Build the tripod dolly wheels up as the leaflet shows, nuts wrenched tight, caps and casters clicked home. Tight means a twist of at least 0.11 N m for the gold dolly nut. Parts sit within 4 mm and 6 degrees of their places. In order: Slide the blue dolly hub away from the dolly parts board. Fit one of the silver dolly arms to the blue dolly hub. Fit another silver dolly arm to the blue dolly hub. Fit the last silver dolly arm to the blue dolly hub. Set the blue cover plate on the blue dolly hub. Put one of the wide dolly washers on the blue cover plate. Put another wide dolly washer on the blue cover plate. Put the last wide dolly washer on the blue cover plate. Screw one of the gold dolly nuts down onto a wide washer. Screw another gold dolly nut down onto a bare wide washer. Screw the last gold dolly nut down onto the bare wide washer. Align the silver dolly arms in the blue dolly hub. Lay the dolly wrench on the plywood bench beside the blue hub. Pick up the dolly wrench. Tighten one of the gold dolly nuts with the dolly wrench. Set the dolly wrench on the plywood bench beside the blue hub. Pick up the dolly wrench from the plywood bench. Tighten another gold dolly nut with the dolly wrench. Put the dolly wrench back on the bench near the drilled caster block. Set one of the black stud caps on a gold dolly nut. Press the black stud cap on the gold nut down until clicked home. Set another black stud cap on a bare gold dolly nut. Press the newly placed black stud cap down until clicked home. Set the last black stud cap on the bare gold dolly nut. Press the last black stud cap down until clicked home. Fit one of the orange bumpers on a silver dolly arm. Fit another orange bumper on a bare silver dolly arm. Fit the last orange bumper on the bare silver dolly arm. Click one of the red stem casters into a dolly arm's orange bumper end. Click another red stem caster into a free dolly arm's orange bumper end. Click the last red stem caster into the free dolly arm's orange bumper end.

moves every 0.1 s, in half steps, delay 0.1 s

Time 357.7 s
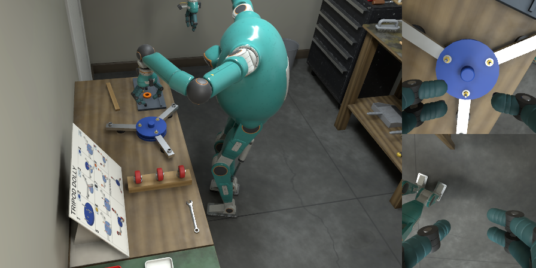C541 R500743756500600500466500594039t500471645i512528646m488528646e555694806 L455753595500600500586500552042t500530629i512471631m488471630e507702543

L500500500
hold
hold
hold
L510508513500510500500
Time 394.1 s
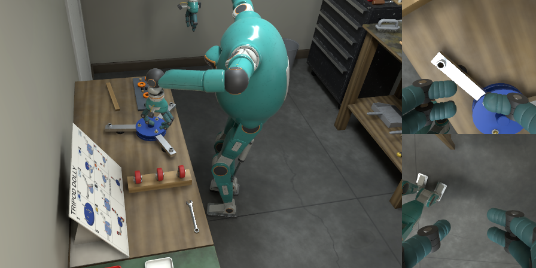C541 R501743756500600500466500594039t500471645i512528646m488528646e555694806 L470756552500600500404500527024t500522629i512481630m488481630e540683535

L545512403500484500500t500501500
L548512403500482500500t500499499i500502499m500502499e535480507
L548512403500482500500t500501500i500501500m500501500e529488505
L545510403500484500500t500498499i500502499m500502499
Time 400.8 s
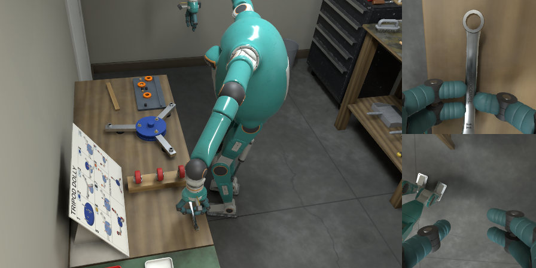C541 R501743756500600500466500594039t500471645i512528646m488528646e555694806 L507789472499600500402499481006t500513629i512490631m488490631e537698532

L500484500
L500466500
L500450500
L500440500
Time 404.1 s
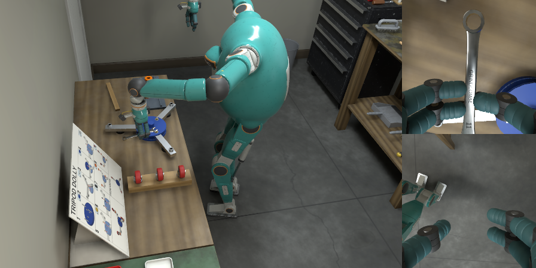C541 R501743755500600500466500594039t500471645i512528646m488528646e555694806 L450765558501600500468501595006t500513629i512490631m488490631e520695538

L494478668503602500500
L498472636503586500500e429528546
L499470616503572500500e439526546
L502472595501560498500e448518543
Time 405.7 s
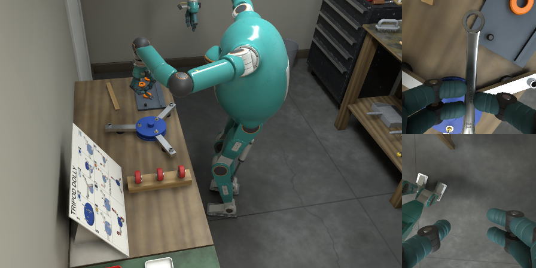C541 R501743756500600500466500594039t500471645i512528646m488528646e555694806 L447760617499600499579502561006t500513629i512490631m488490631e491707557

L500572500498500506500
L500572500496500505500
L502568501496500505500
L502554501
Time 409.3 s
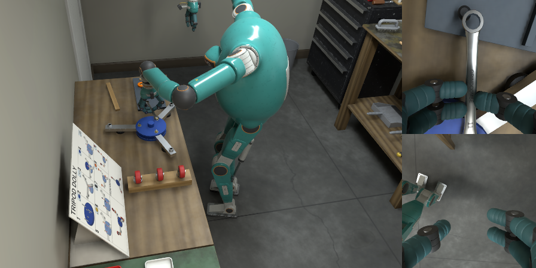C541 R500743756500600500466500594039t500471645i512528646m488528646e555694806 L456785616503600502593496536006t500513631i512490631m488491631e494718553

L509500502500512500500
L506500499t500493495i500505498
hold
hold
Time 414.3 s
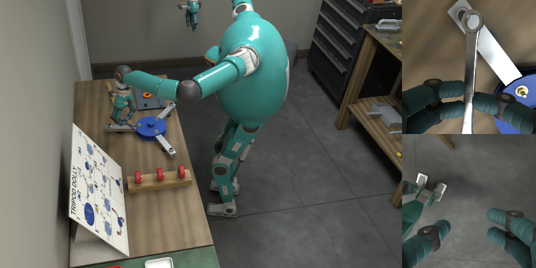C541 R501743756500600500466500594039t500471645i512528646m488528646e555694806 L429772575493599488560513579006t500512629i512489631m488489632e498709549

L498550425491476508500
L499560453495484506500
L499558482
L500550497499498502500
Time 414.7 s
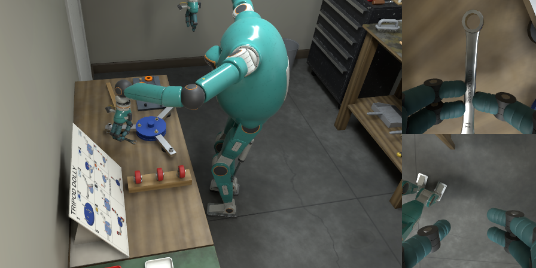C541 R501743756500600500466500594039t500471645i512528646m488528646e555694806 L429783561491598482546520586006t500512629i512489631m488489632e502711546

L500538500
L500520500
hold
hold
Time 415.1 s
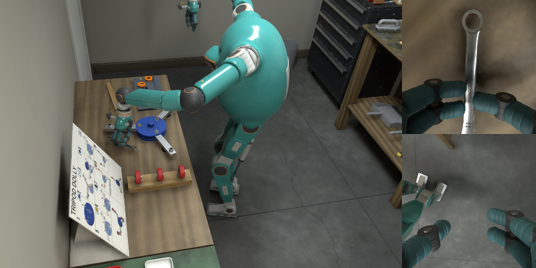C541 R501743756500600500466500594039t500471645i512528646m488528646e555694806 L429789561490598482546521586006t500512630i512489631m488489632e502715546

hold
L499502502
L499506502
L500510500
L500512500
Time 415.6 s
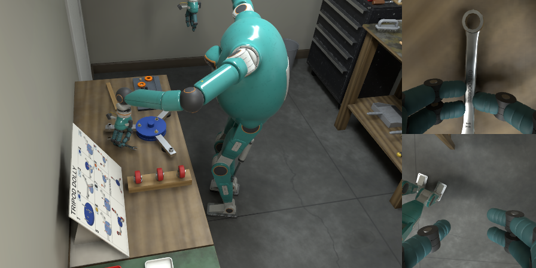C541 R501743756500600500466500594039t500471645i512528646m488528646e555694806 L429790561490598482546521586006t500512630i512489631m488489632e502715547

L500512500
L500510500
L500510500
L499512502
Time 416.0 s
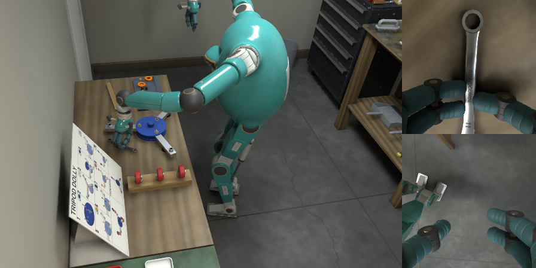C541 R501743756500600500466500594039t500471645i512528646m488528646e555694806 L429793561490598482546521586006t500512630i512489631m488489632e501716547

L499512502
hold
L500500500
hold
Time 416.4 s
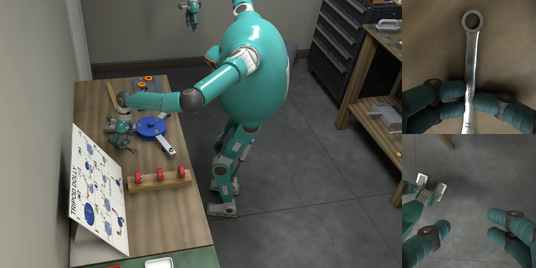C541 R501743756500600500466500594039t500471645i512528646m488528646e555694806 L429794561490598482546521586006t500512629i512489631m488489632e501717547

hold
hold
Lt500495498i500507495m500507495
hold
Lt500498499i500504498m500504498
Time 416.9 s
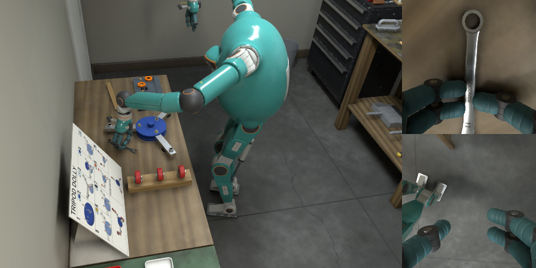C541 R501743756500600500466500594039t500471645i512528646m488528646e555694806 L429794561490598482546521586006t500512629i512489631m488489632e501717547

Lt500499500i500500501m500500501
Lt500502500i500498500m500498500
Lt500503500i500497500m500497500
Lt500505500i500495500m500495500
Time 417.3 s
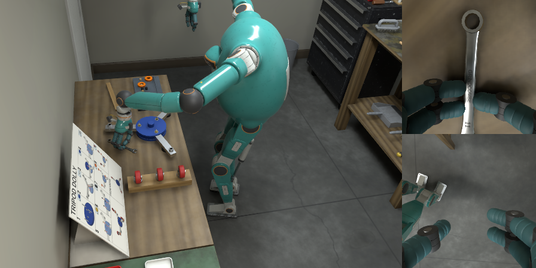C541 R501743756500600500466500594039t500471645i512528646m488528646e555694806 L429794561490598482546521586007t500513629i512489632m488489632e501717547

Lt500509501i500492499m500491499
Lt500510501
Lt500510501m500495499
Lt500508501
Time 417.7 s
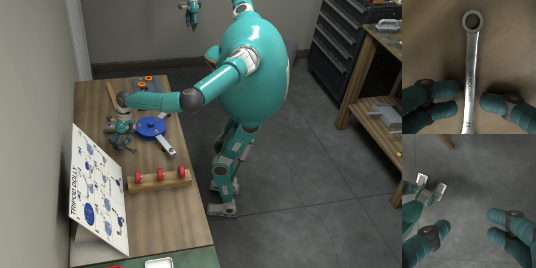C541 R501743756500600500466500594039t500471645i512528646m488528646e555694806 L429794561490598482546521586022t500520629i512481631m488481631e501717547

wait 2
Lt500503502
hold
Lt500502503
Lt500501503
hold
L501502498
L501500498t500501502
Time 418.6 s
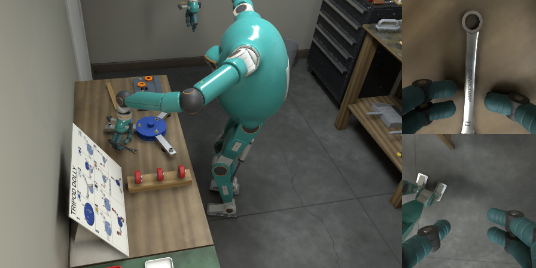C541 R501743756500600500466500594039t500471645i512528646m488528646e555694806 L429793562490598482546521586027t500523629i512480631m488480631e501717547

L501494498502500497500
L501484498508500496500t500500501
L498474499515500494500t500498500
L498470499517500491500t500497499
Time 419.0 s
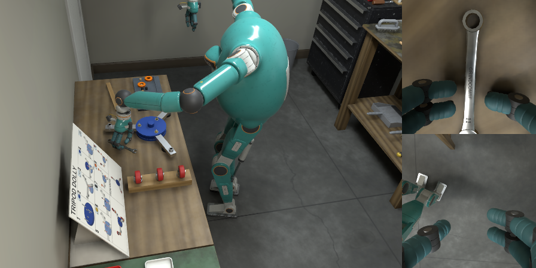C541 R500743756500600500466500594039t500471645i512528646m488528646e555694806 L429792561492598485546517587027t500524631i512480630m488480631e501716547

L498472499519500489500
L498476499517500491500
L498484499512500494500t500499499
L500492500505500497500
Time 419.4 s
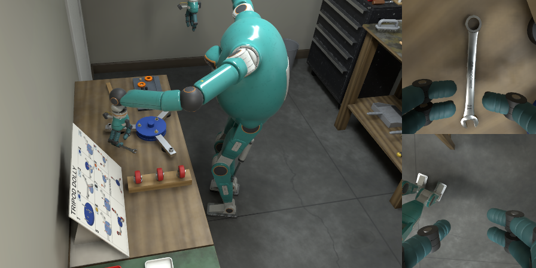C541 R501743756500600500466500594039t500471645i512528646m488528646e555694806 L429786561499600498547503588025t500522630i512480630m488480631e501715547

hold
hold
hold
L498502499i500501500m500501500
L497504500t500497499i500502499m500503499
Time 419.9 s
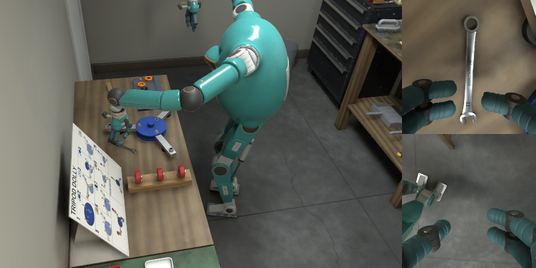C541 R501743756500600500466500594039t500471645i512528646m488528646e555694806 L429785561500600500547500588024t500521629i512480630m488480631e501715547

L497502500t500499500i500501500m500501500
Lt500497499i500502499m500503499
Lt500499500i500502500m500502500
hold
L500502500t500501501i500499501m500500501
L500506500t500498500i500501500m500502500
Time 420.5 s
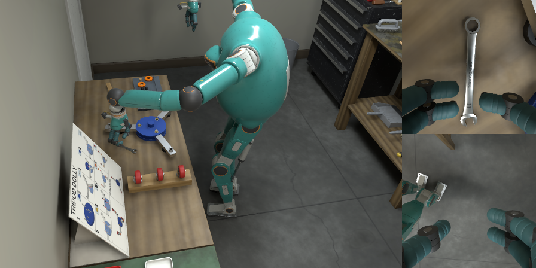C541 R501743756500600500466500594039t500471645i512528646m488528646e555694806 L428785561500600500547500588019t500518629i512483630m488483630e500715548

L501510498t500500501m500501500
L501512498500498500500i500501500m500500499
L501512498m500499500
L502512501
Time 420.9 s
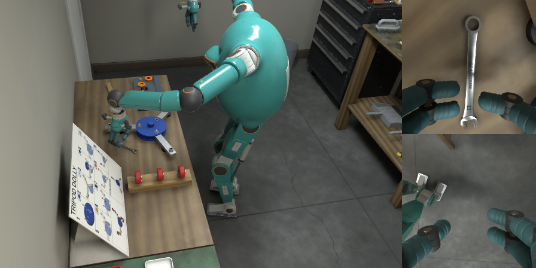C541 R501743756500600500466500594039t500471645i512528646m488528646e555694806 L428787561500600500546500589018t500518630i512483630m488484630e500716548

L502512501
L500512500t500500499
L501512498
L500512500
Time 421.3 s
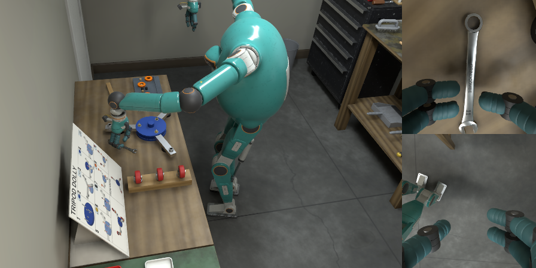C541 R501743756500600500466500594039t500471645i512528646m488528646e555694806 L429789561500600500546500589018t500518630i512483630m488483630e500717548

L500510500
L500510500
L500512500
L500514500
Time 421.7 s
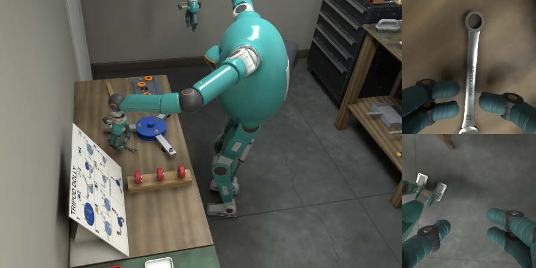C541 R501743756500600500466500594039t500471645i512528646m488528646e555694806 L429792561500600500546500589018t500518629i512483630m488483630e500718548

L500512500
L501510498
L501512498
L500512500
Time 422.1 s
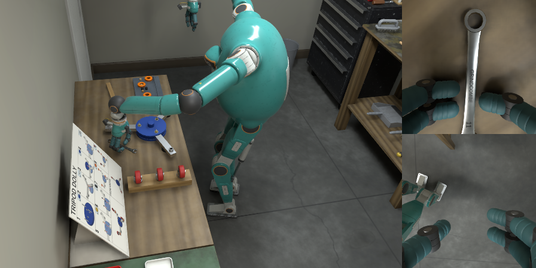C541 R501743756500600500466500594039t500471645i512528646m488528646e555694806 L429794561500600500546500589018t500518629i512483630m488483630e500719548

L500500500
Lt500500501i500499501
hold
Li500499501
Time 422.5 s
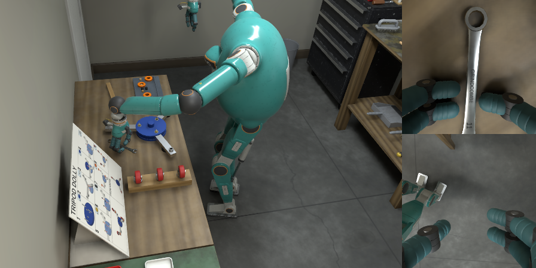C541 R501743756500600500466500594039t500471645i512528646m488528646e555694806 L429795561500600500546500589018t500518629i512484630m488483630e500720548

hold
Li500499501m500500501
Lt500496500i500503501m500504501
Lt500495500i500505500m500505500
L500502503m500505500
Lt500496500i500505500m500505500
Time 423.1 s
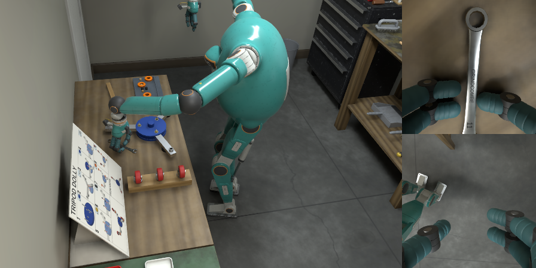C541 R501743756500600500466500594039t500471645i512528646m488528646e555694806 L429794561500600500546500589013t500515630i512485631m488486631e500719548

Lt500497500i500505500m500505500
L500502500t500501500i500501500m500501500
Lt500500499i500501499m500501499
Lt500498497i500502498m500502498
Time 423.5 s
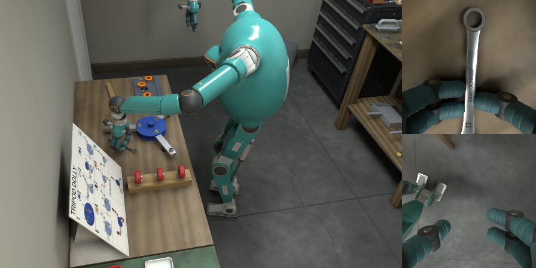C541 R501743756500600500466500594039t500471645i512528646m488528646e555694806 L429794561500600500546500589008t500514630i512489631m488489631e500719548

Li500501499
Lt500497498i500502499m500503499
Lt500497499
Lt500498500
hold
L500500500i500503499
L500494500
L500488500
L498478499t500497499
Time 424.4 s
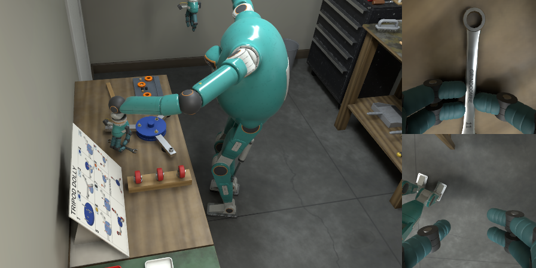C541 R501743756500600500466500594039t500471645i512528646m488528646e555694806 L429794561500600500546500589007t500513629i512490630m488490630e500719548

L498474499
L500482500
Lt500496498i500503499m500503499
hold
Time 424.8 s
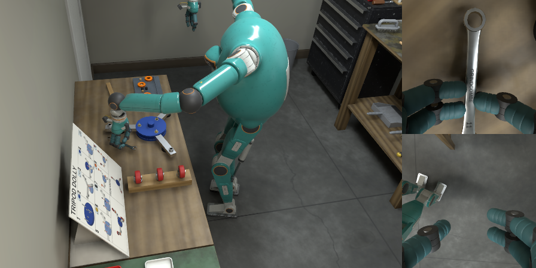C541 R501743756500600500466500594039t500471645i512528646m488528646e555694806 L429790561500600500546500589006t500513630i512490630m488490630e500717548

Lt500495497m500504498
L500498500t500497498m500503498
L500486500
L500472500
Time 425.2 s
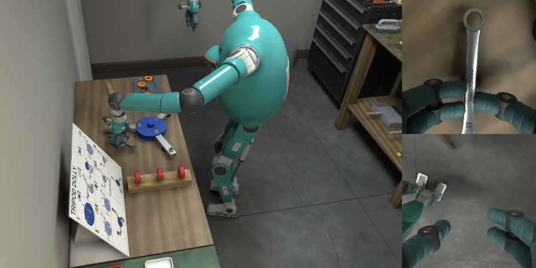C541 R501743756500600500466500594039t500471645i512528646m488528646e555694806 L429790561500600500546500589006t500513630i512490631m488490631e500717548

L500462500
L500458503
L500452516500504500500
L501450534500512500500
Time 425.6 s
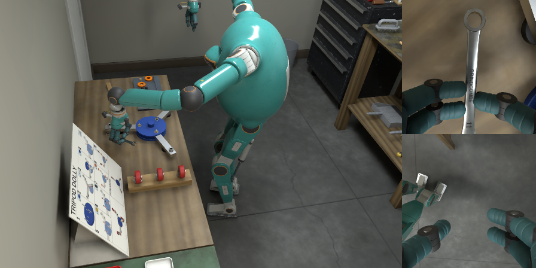C541 R501743756500600500466500594039t500471645i512528646m488528646e555694806 L429782561500600500546500589006t500513630i512490630m488490631e501714547

L504464564500522500500
L504484589501530498500
L505498601501534498500
L506500603503534500500
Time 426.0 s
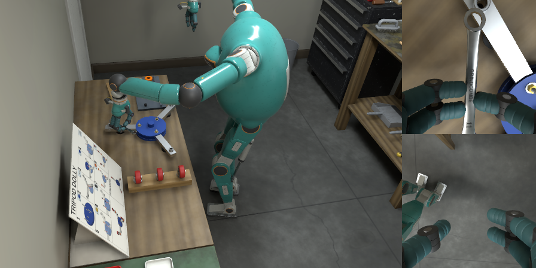C541 R501743756500600500466500594039t500471645i512528646m488528646e555694806 L429775574500600500559500581006t500513630i512490630m488490631e499712549

L505500601503534500500
L505506598503532500500
L505524585501528498500
L504542564501522498500
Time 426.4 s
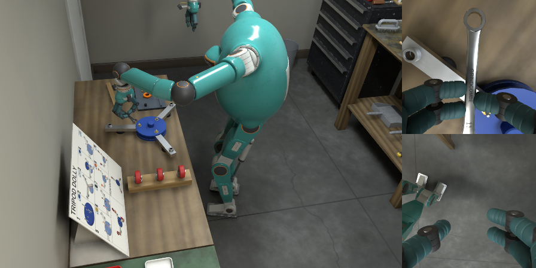C541 R501743756500600500466500594039t500471645i512528646m488528646e555694806 L430775596500600502577499564006t500513630i512490630m488490631e492714555

L502544537503512500500
L502536514
L502522501
hold
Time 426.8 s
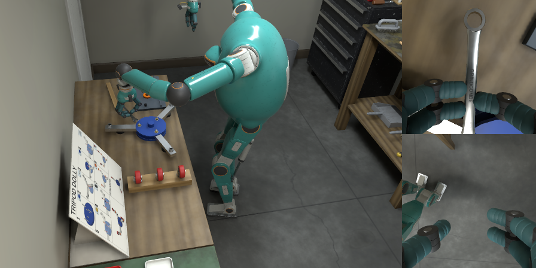C541 R500743756500600500466500594039t500471645i512528646m488528646e555694806 L431784605502600502583497555006t500513630i512490630m488490631e489719560

hold
hold
L498498496499498502500
L498500493499494502500
L497500490500490500500
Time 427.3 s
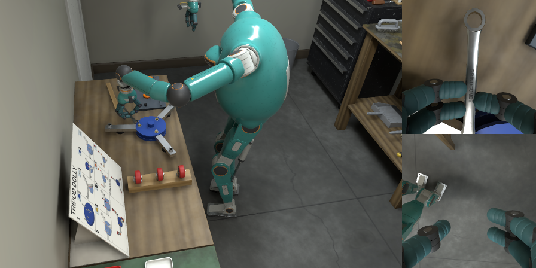C541 R501743756500600500466500594039t500471645i512528646m488528646e555694806 L431785605501600502583498556006t500513630i512490630m488490631e489720559

L499500489501490498500
L503500490500494500500
L506500492
L509500492
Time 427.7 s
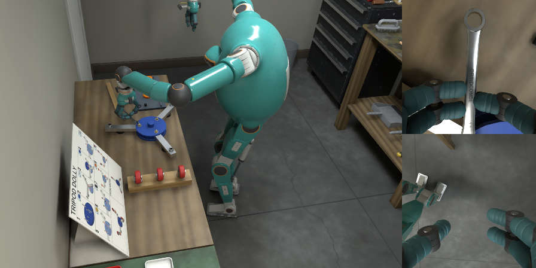C541 R501743756500600500466500594039t500471645i512528646m488528646e555694806 L431785603501600503579498561006t500513630i512490630m488490631e490719558

L511500493
L511502493
L496500502
hold
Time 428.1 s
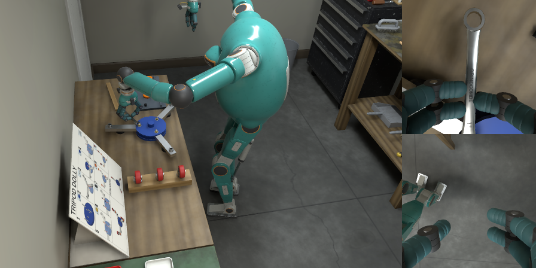C541 R501743756500600500466500594039t500471645i512528646m488528646e555694806 L433785601501600502579498561006t500513630i512490631m488490630e491719557

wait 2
Lt500495497i500504498m500504498
hold
L496500502
L489500507501498498500
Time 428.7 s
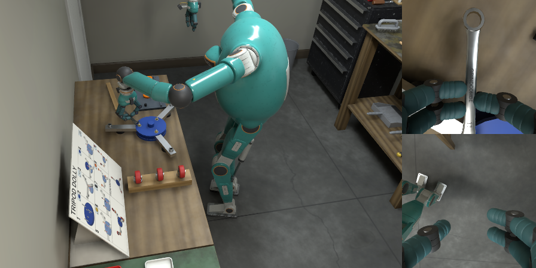C541 R501743756500600500466500594039t500471645i512528646m488528646e555694806 L431785602501600502579498561006t500513630i512490631m488490630e491719557

L487500510t500496499i500503499m500503499
L491500508
L498498503
hold
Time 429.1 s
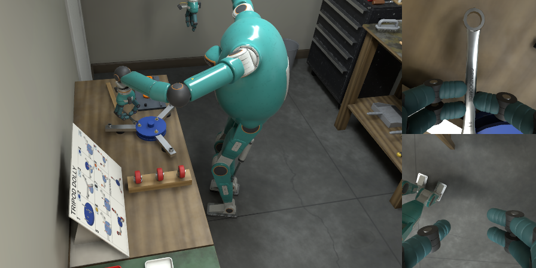C541 R500743756500600500466500594039t500471645i512528646m488528646e555694806 L429785603502600503579497562006t500513630i512490631m488490631e489720560

Lt500496497i500504498m500504498
L501500498
L504500498501500498500t500495496i500505497m500505497
L508500496502502497500
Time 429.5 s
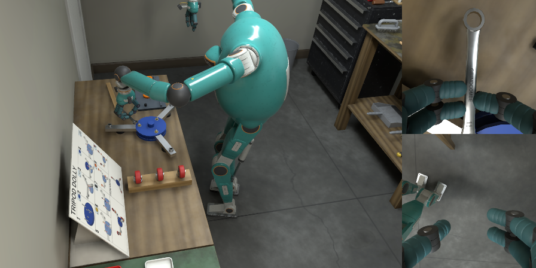C541 R501743756500600500466500594039t500471645i512528646m488528646e555694806 L430785603501600503579497562006t500513630i512490631m488490631e489720560

L509498495502502497500t500493496i500506497m500506497
L511500493
L511500493
L511502493
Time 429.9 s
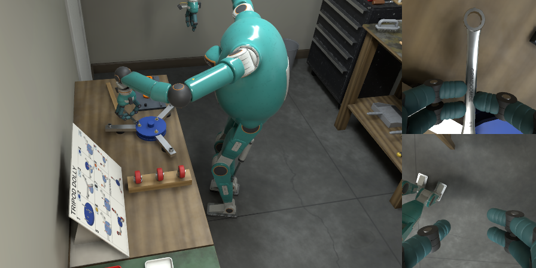C541 R501743756500600500466500594039t500471645i512528646m488528646e555694806 L431785602503600504579495561006t500513630i512490631m488490631e490720558

L508500493
L508500493
L511500493
hold
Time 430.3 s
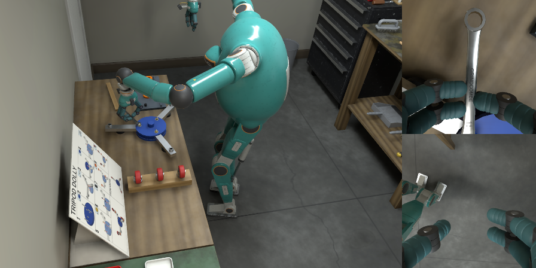C541 R501743756500600500466500594039t500471645i512528646m488528646e555694806 L433785601503600504579495561006t500513630i512490631m488490631e492719556

L504500498
L502500497500500497500
L500500500500500500500
L500500500500500500500
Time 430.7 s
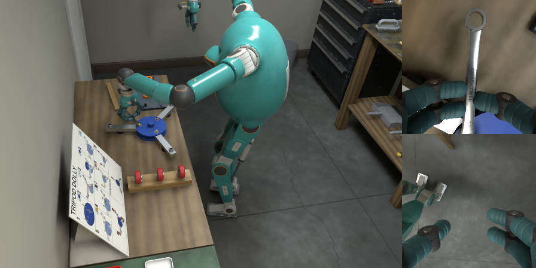C541 R500743756500600500466500594039t500471645i512528646m488528646e555694806 L434785601504600504579494561006t500513630i512490631m488490631e492719556

hold
hold
hold
hold
L501500498500502500500
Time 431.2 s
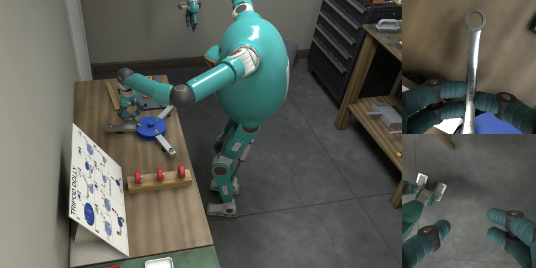C541 R500743756500600500466500594039t500471645i512528646m488528646e555694806 L434785601504600504579494561006t500513630i512490631m488490631e492719556

L506500502500512500500
L511500506500522500500
L514500508500528500500
L515500507500530500500
